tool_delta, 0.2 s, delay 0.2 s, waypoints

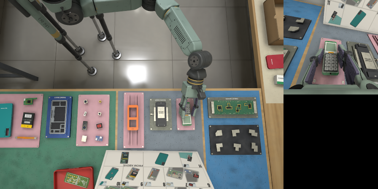R 215 743 24, -5 59 -81, -99 -16 -5, 43. Base. Camera 775, 0 99 14, 100 0 0

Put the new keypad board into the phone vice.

R511505492499500501497 B500500500
